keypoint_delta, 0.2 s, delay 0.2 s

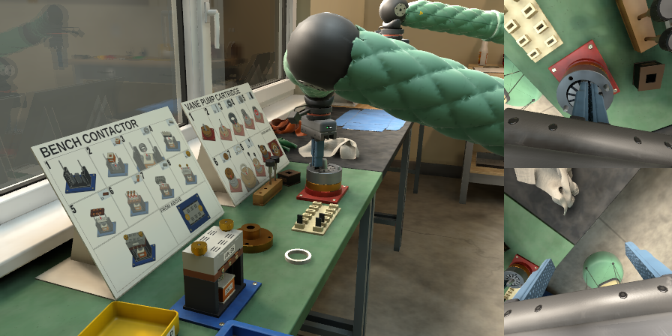R 438 194 1559, 0 100 -1, 87 0 49, 110. L 173 377 1243, 0 100 0, -37 0 93, 3. Camera 474, 0 30 95, 100 1 0

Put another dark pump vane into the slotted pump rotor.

R500500500500500500500500500 L500509501501499495498499503
